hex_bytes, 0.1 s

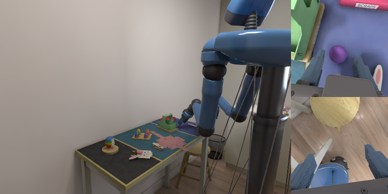R 622 521 1589, -5 99 14, 92 -1 39, 94. L 307 499 1413, -38 82 43, 75 0 66, 57. Base. Camera 554, 0 20 98, 100 0 0

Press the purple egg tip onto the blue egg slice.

80080080080080080000080080080080080080065A800800800
